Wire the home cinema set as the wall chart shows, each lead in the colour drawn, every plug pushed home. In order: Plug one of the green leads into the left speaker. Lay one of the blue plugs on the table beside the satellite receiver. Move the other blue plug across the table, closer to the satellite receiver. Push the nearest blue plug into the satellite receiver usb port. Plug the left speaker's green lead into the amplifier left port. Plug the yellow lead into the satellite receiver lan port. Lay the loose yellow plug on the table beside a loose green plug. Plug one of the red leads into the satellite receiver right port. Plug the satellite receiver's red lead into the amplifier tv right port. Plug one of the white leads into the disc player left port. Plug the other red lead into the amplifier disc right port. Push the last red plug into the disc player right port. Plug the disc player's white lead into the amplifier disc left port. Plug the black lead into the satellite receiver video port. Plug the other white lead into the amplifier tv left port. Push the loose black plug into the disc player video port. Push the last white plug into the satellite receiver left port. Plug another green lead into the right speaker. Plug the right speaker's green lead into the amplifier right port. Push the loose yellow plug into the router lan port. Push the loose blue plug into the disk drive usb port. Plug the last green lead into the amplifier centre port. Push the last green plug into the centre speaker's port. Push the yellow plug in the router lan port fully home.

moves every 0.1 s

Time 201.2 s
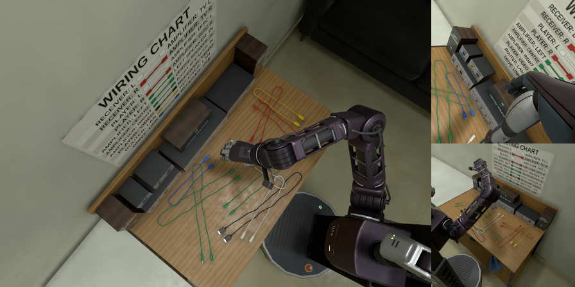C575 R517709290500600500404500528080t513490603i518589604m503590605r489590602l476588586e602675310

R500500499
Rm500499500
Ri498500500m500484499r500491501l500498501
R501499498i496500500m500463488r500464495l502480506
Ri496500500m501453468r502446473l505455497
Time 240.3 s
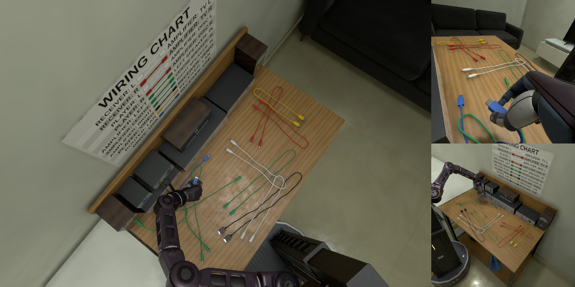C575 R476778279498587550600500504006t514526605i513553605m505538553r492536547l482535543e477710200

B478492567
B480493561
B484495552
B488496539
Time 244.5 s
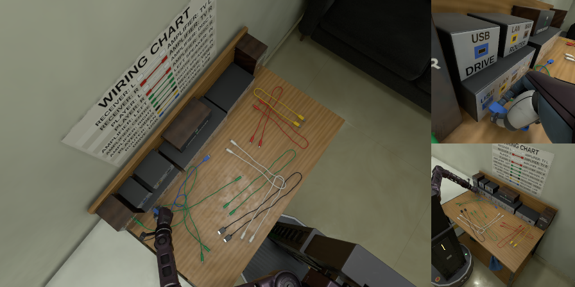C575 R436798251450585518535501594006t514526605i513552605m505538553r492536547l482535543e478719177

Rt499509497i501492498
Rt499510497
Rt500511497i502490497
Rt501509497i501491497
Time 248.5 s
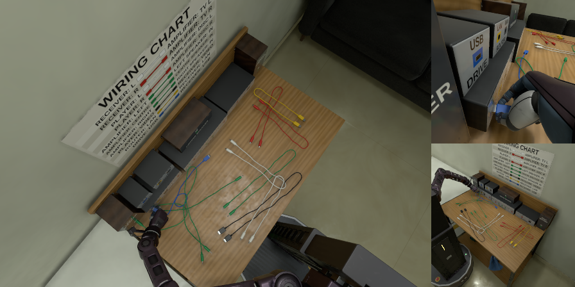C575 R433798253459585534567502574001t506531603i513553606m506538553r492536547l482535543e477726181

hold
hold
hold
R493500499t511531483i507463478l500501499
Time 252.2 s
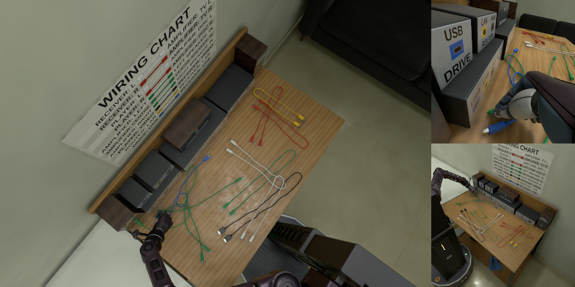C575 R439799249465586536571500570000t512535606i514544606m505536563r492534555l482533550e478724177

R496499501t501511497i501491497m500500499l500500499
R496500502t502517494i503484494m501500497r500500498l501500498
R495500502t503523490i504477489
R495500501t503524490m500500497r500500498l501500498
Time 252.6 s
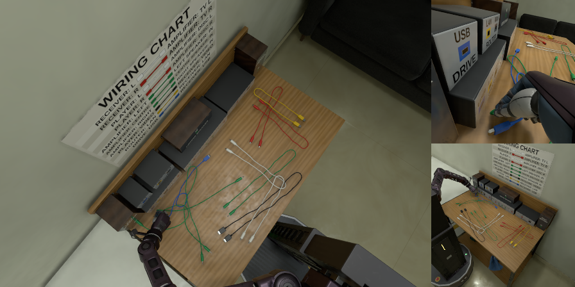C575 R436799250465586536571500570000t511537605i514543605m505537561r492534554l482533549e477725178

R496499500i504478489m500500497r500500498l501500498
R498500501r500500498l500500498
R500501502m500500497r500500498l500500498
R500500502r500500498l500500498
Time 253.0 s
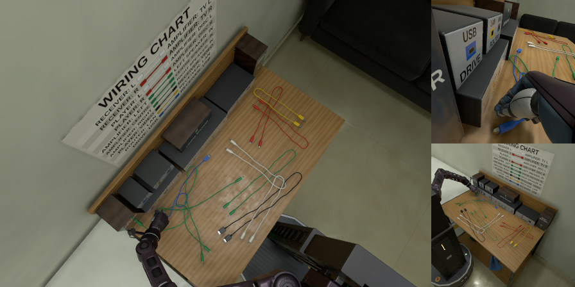C575 R435800250465586536571500570000t507540604i515539604m505538559r492534551l483533546e477726180

R499499500t505498501i499503501r500500498l500501498
Rt508521492i503483491m500500497
Rr499501498l500501499
Rt508522491l500501499
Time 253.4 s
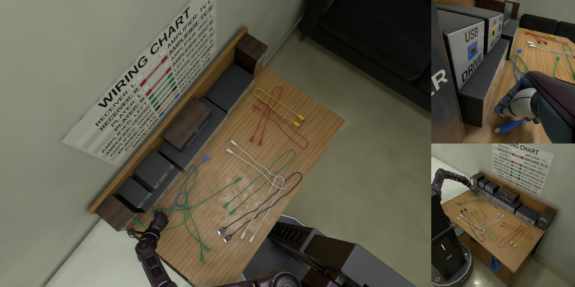C575 R434800250465586536571500570000t507539604i515538604m505539557r492534549l482534544e477726180

Rt506498500i499504501m500498499r500501500l500501500
Rt505497500i500505501m500498500r500500502l500500501
R503498500500499500500t505495501i500506502
R505497501500497500500t505489501i500511503m500499504r500498503l500500501
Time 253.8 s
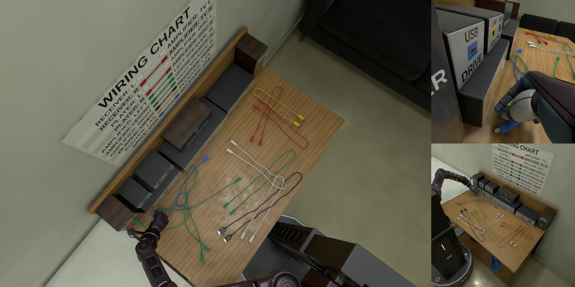C575 R435799250464586536571500571000t507537604i515541605m505538556r492535550l482534545e477726180

R505497502500496500500t504483501i499517502m500499504r500498503l501498503
R503497501500496500500t503484500i499515500m500500504
R503496500500496500500m500500503r500500502l500498503
R504495499500496500500
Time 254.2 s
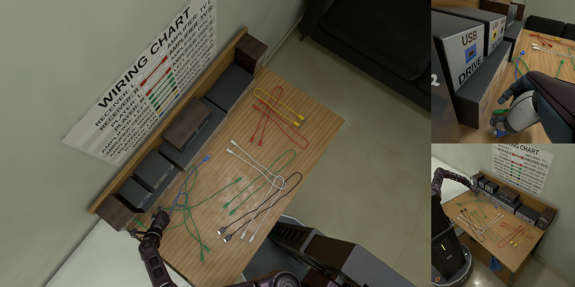C575 R436798251463587533566500575014t512520605i514558606m505537561r492533553l482532548e477724179

R505491497500496500500i499502499l500500501
R507486496500496500500t501500500i499500499r500501501l500501501
R509481494500496500500
R511477492i499500500
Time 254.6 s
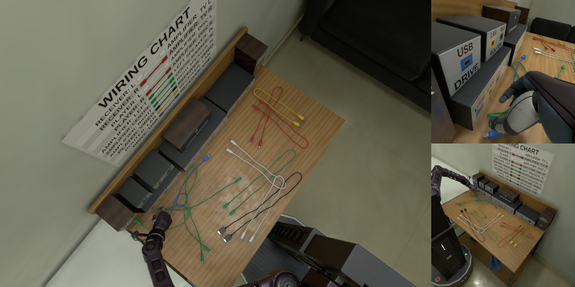C575 R438793249461587531561500579016t513519604i513559605m505537562r492534555l482533549e479717175

R510481493500499500500r500500501l500500501
R505491497
hold
hold
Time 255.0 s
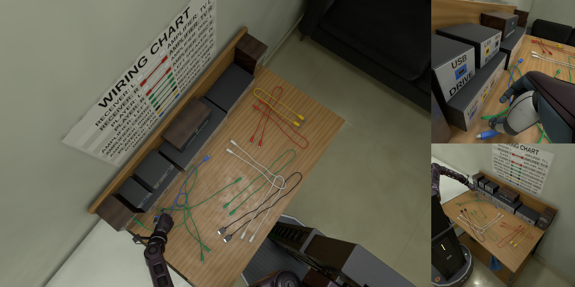C575 R441788247460587530561500580016t513519604i513560605m505537562r492534555l482533550e481713173

R502500499t500501500i500498500
R507503497500499500500t500505500i500495500
R511507495500497500500i500495500
R509507496500491501500t500505500i500496500
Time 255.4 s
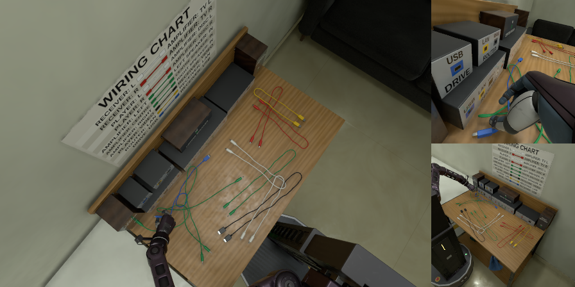C575 R443790246460587529559500581011t513523604i513556606m505537562r492534555l482533550e481713171

R506505498500485500500t500505499i500494499
R505502499500482500500t500501500i500499500
R504501500500482500500
R504501500500482500500i500501500
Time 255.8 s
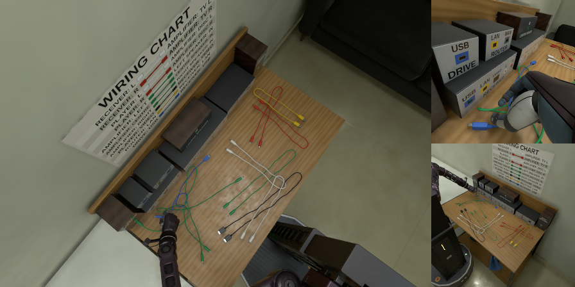C575 R444792246454587519538500593007t513525604i513553605m505537562r492534555l482533550e482711170

R504502500500482500500
R504502499500482500500
R504502499500484500500
R504501500500490501500
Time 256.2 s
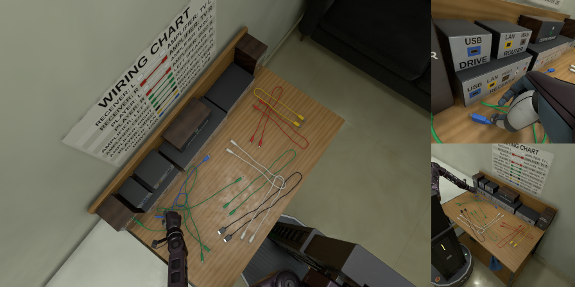C575 R446793245451587506512500599007t513525604i513553605m505537562r492534555l482533550e481711172

hold
R501499500
hold
R499501500t500499500i500502500
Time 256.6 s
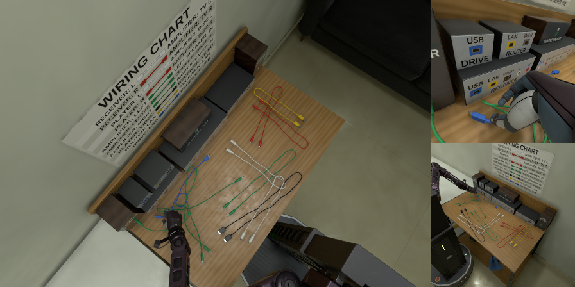C575 R446793245450586505509500600007t513525604i513553605m505537562r492534555l482533550e481711172

R492510501500498500500
R486519502500497500500
R485522502500497500500
R489521501500498500500
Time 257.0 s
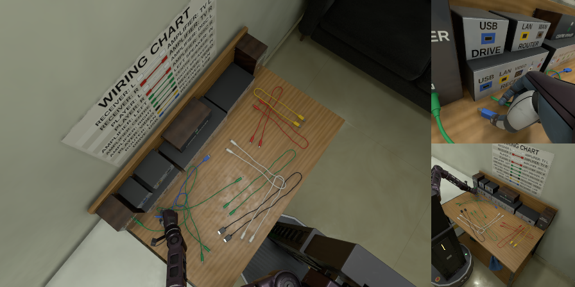C575 R440801246450587503505500600009t513524605i513555605m505537562r492534555l482533550e479718174

R494517500
R499513500
R501507500
R501502500
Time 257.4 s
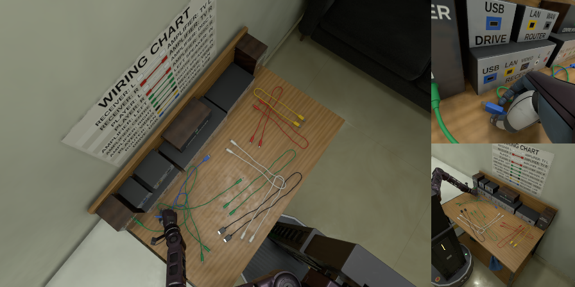C575 R439806246450587502505500600009t513524604i513555605m505537562r492534555l482533550e478724175

hold
hold
hold
Rt500505500i500496500
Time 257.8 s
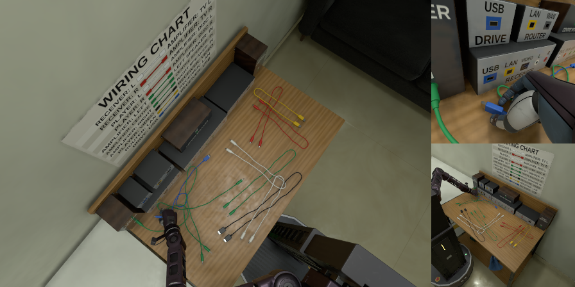C575 R439806246450587502505500600009t513524604i513554605m505537562r492534555l482533550e478724175

hold
Ri500496500
Rt500503499
Rt500509497i501492497m500500499r500500499l501500499
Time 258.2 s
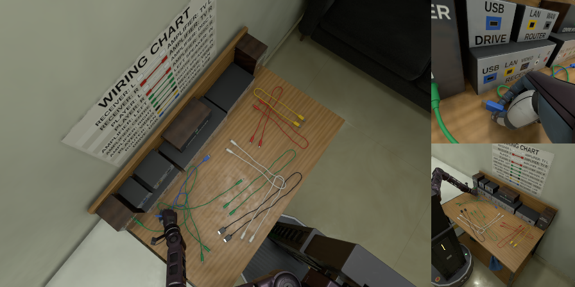C575 R439806246450587502505500600001t513529604i513550605m505537562r492534555l482533550e478724175

Rt501515495i502486495m500500497r500500497l501500498
Rt501518493i503483493
Rm500500497l501500498
Rm500500497r500500498l501500498
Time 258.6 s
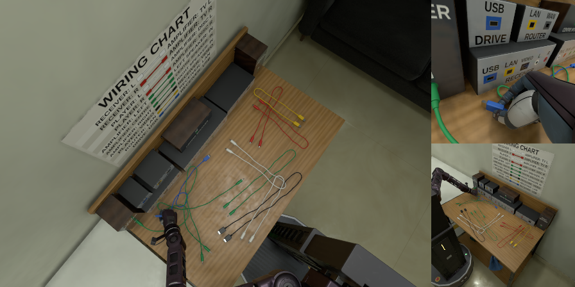C575 R439806246450587502505500600000t513532603i514548605m505537559r492533553l483533548e478724175

Rr500500498
Rm500500497r500500498l500500498
Rt502516494r500500498l500500498
R501498500
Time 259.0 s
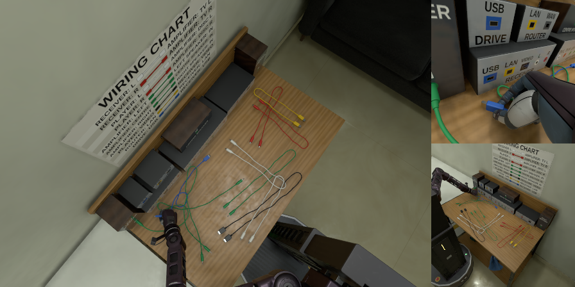C575 R439806246450587502505500600000t513532604i514548605m505537556r492533550l483533545e478724175

R501496499t503515494i502485494m500500498r500500498l500501498
Rt503514495i502486495m500500498r500501498
Rt503512495i502487495m500500498
Rt502511496i502489496m500501498l500501499
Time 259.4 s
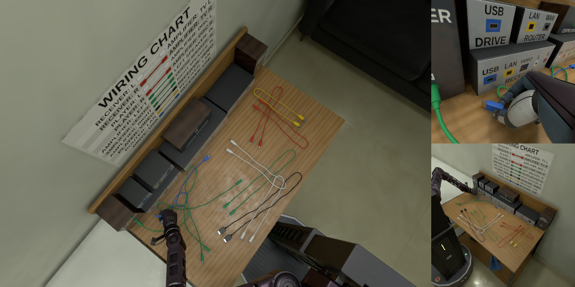C575 R439805246450587502505500600000t514532604i514548605m505537554r492534548l482534544e478723175

Rt501508497i501492497r499501499
Rt501506498i501493498
Rt501508497i501491496l500501499
Rt501509497r500501499
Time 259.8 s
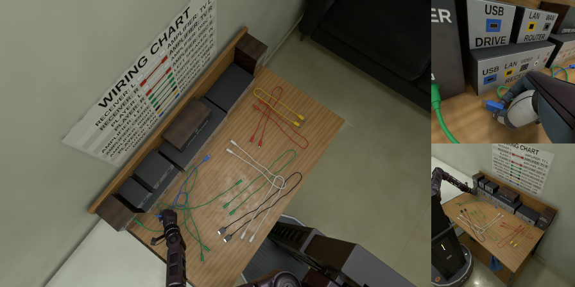C575 R439805246450587502505500600000t513531604i513548605m505538553r491535547l482535543e478723175

R501497500t501510497i502489496
R501494500i502490497
R501491500
R501489500
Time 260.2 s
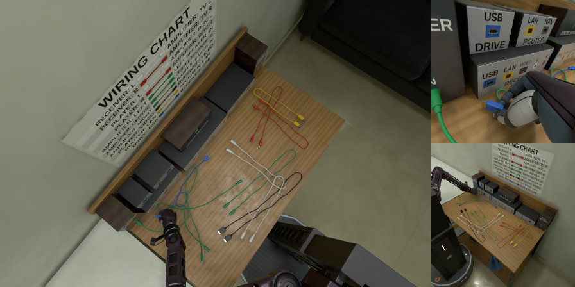C575 R439802246450587502505500600000t513532604i514548605m505538553r492536547l482535542e478721175

R501487500
R501486500
R501488500
R501494500
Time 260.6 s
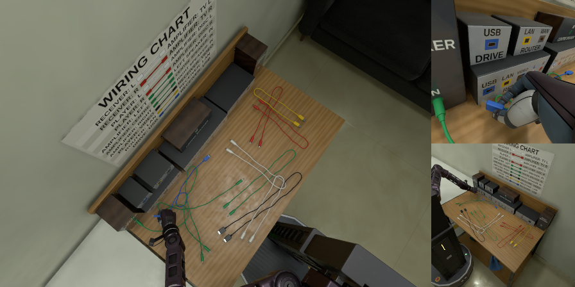C575 R439798246450587502505500600000t514532604i514548605m505538553r492536547l482535542e479716175

hold
hold
R508496494499500500500
R515492488496500500500
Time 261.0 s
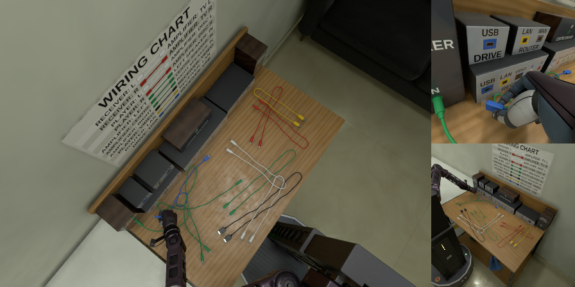C575 R441797244450587501505501600000t514532604i514548605m505538553r492536547l482535542e480715175

R519493486490501501500
R519496487484502501500
R518499488481503500500
R516501489481503500500
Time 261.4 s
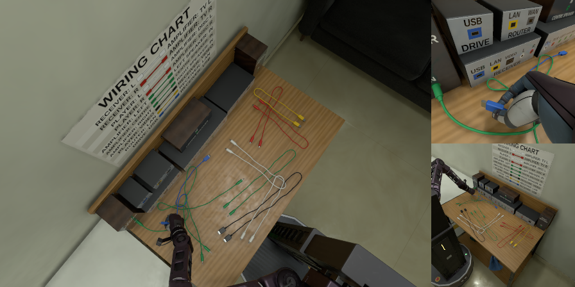C575 R449795238449584483508525597000t513532604i514548605m505538553r492536547l482535542e482701184

R511502492481503501500
R504502496481503502500
R495502503481502502500
R489502509482502501500
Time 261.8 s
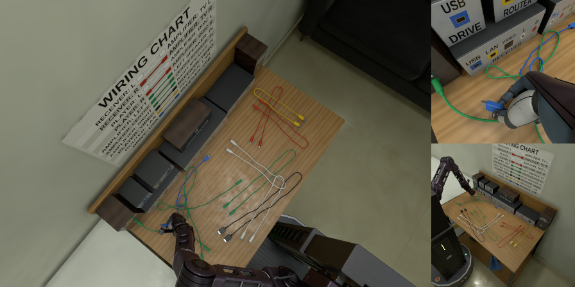C575 R448796237446575462511551586000t513532604i514548605m505538552r492536547l482535542e487692208

R489503509486502501500
R491504506490501502500
R492504504492501502500e508509527
R492503504493501502500e502510514
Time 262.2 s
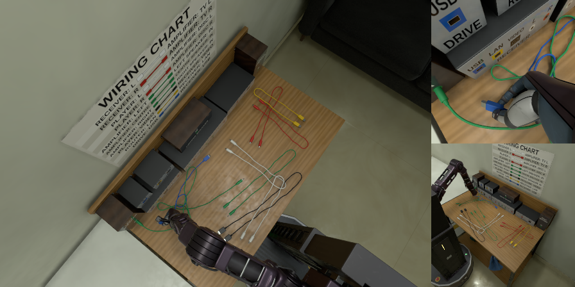C575 R444798240444567452511564576000t513532604i514548605m505538552r492536547l482535542e493694228

R493505505494501501500e498511507
R496513503495501500500e493516504
R498519501t502510497r500501500e490519501
R499514500e493514500
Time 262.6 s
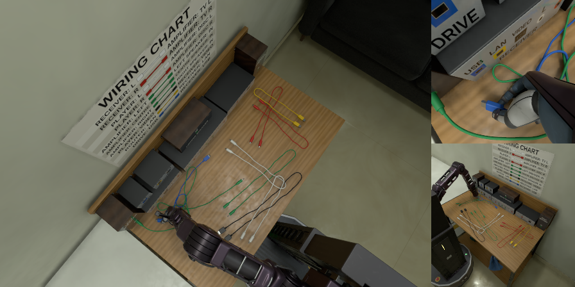C575 R442804242443564449512568572000t514532604i514549605m505538553r492536547l482535542e491700229

R500505500500500500500e497506500
Rt500511496i501489496
hold
hold
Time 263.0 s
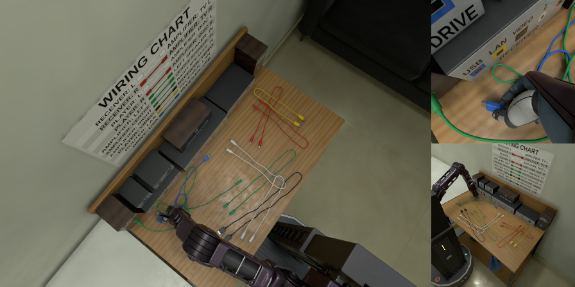C575 R442804242443564449512568572000t513532604i513549605m505538552r492536547l482535542e490701229

Rt500506497i501493497m500499502r500499501l500499501
Rt500498499i500500499m500500504r500499503l500499502
Rt500493500i499505500m500499508r500498507l501498505
Rt500493501i499506501m500499505r500499505l501498506
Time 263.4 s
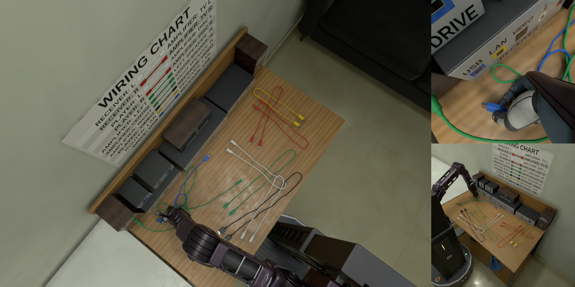C575 R442804242443564449512568572004t512528604i513552605m505537558r492534552l482533546e490701229

Rt500494501i499505501m500500503
R502498499t500497500i500502500m500500502r500500502l500500503
R506494502501500500500t500499500e499495493
R510489505504500500500m500500502r500500502e496491483
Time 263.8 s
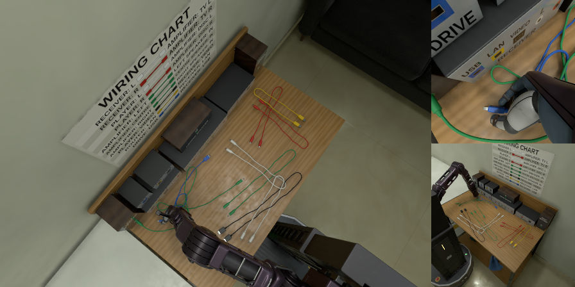C575 R443803243443565450512567573009t512524604i513555605m505537561r492534554l482533550e490700228

R510487503510500499500e489491465
R507488498516499498500m500500501e483495448
R506491495519499497500
R505493494519499497500
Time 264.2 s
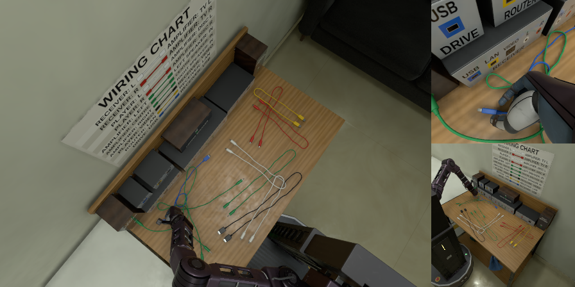C575 R446798243446577466513548587009t512524604i513555605m505537562r492534555l482533550e484697207

R505493495519499498500
R504493495519500498500
R504493494519500498500
R505493493519499498500
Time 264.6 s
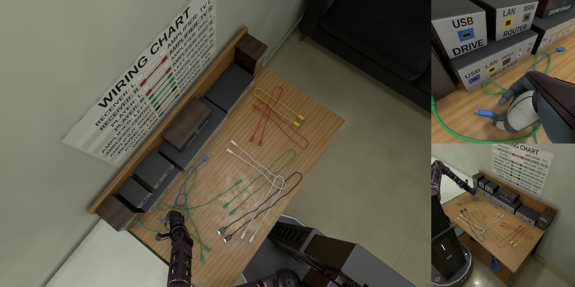C575 R448796242448585489513521597009t512524604i513555605m505537562r492534555l482533550e481706180

R505493493519499498500
R505493492518500498500
R504495495511500499500
hold
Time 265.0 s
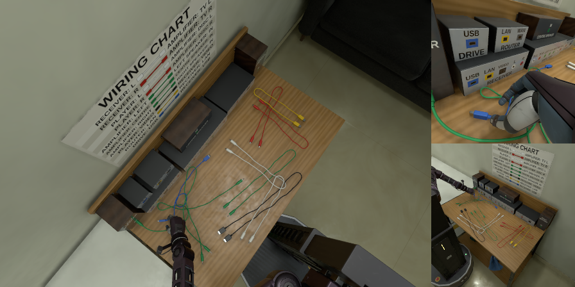C575 R450793240450587506513500599009t512524604i513555605m505537562r492534555l482533550e484717161

hold
hold
R493505502500493500500
R486511504500486500500
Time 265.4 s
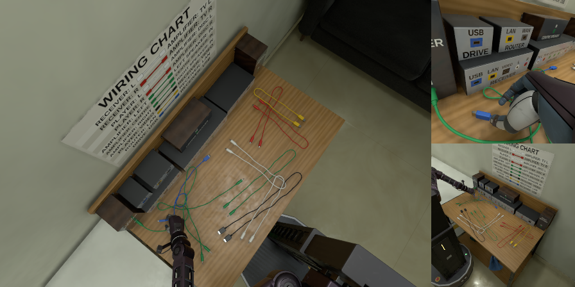C575 R447795240450587503506500600009t512524604i513555605m505537562r492534555l482533550e483719162

R484515506500485500500
R486516505500487501500
R492517503500492501500
R497515501
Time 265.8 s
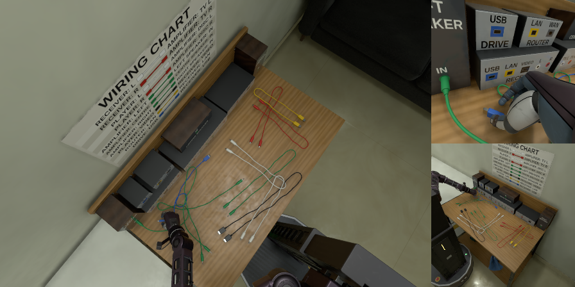C575 R442803242450587495490500600009t512524604i513555605m505537562r492534555l482533550e481731165

R500509497
R501503493500500500500
R502499492
R502499492
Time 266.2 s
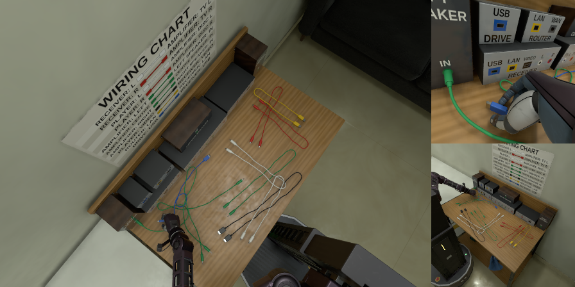C575 R442804240450587495490500600009t512524604i513555605m505537562r492534555l482533550e482733163

R502499491
R502498492
R502493496
R504487499
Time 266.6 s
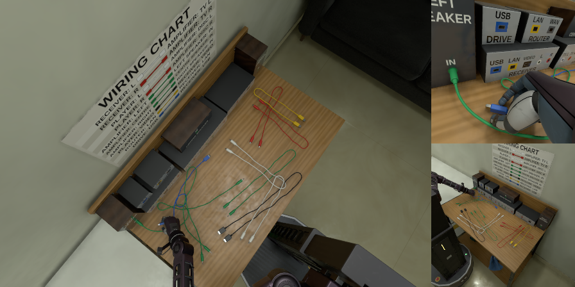C575 R443802237450587495490500600010t512524604i513555605m505537562r492534555l482533550e483732161

R510483503
R516482505
R519482506
R518484505
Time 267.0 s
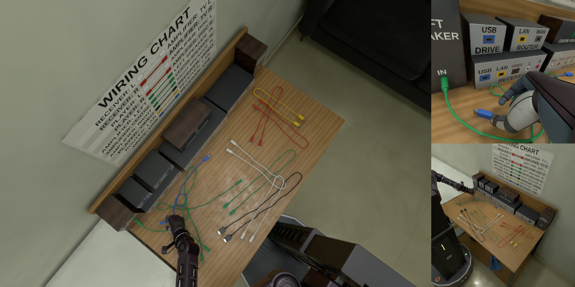C575 R449795239450587495490500600010t512524604i513555605m505537562r492534555l482533550e483727160

R512490503
hold
hold
hold
R503493499t500497500i500503500
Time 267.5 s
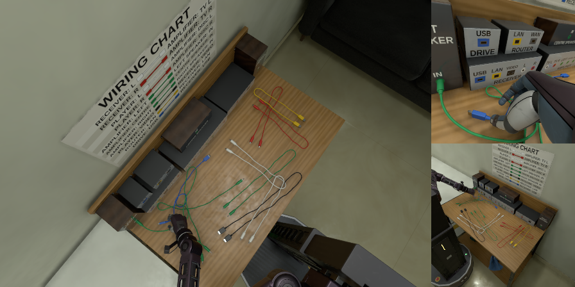C575 R451793240450587495490500600010t512524604i513555605m505537562r492534555l482533550e483726160

R505486497
R506480495
R507475495
R508473495e507472496
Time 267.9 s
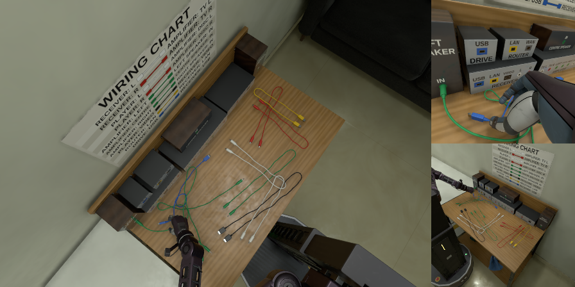C575 R453785238450587495490500600014t512521604i513558605m505537562r492534555l482533550e485718158

R508476495e507474497
R505485497e504484500
R502494499
hold
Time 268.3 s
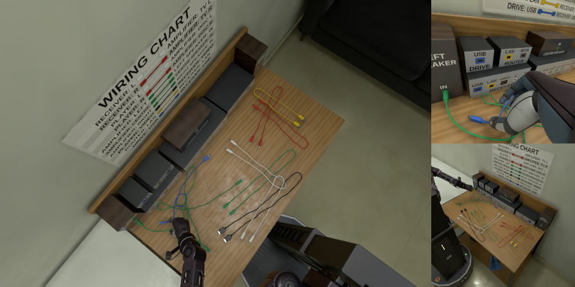C575 R455779237450587495490500600014t512521604i513558605m505537562r492534555l482533550e487711157

hold
B500500499
B503500490
B509501473
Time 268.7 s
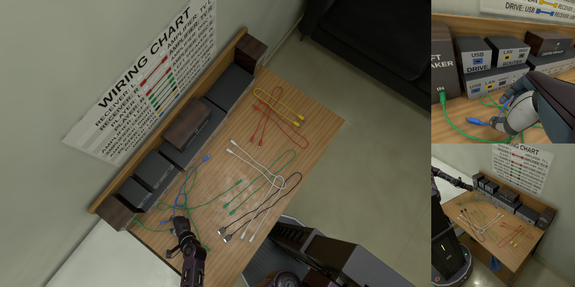C575 R456779239450586496492500600014t512521604i513558605m505537562r492534555l482533550e487711158

B515501456
B519501445
B520501441
B519501444
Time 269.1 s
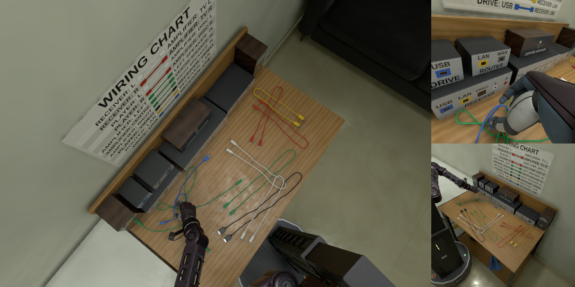C575 R462779255450587504509500600014t512521604i513558605m505537562r492534555l482533550e480711169

B515501456
B509501474
hold
hold
